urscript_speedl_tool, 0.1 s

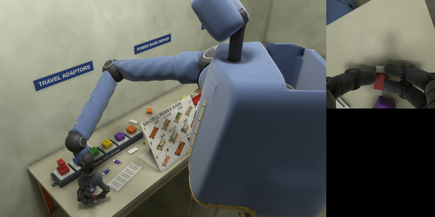R -352 1108 920, 1 100 0, -96 1 -27, 11, tips 0 -18 158, 15 15 161, -15 16 160. Base. Camera 1134, -1 54 84, 100 1 0

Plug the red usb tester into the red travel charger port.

speedl(in_tool([0.004, 0.007, 0.018, 0.00, 0.00, 0.00]), a=5)
rq_move(255)
set_thumb([0.000, 0.000, 0.000])
set_index([0.000, 0.000, 0.000])
set_middle([0.000, 0.000, 0.000])
set_base([0.000, 0.000, 0.00])
